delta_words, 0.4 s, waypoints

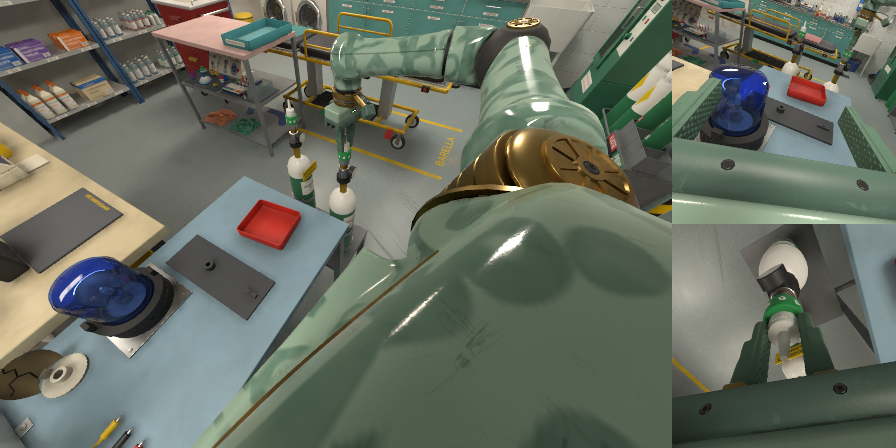R 26 394 557, 0 100 0, -69 -1 -73, 27. L -465 339 -39, 25 7 97, 97 -4 -25, 110. Base. Camera 578, 0 82 58, 100 0 0

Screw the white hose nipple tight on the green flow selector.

R right 1 up 1 cw 51 close 3 L right 0 B500500500
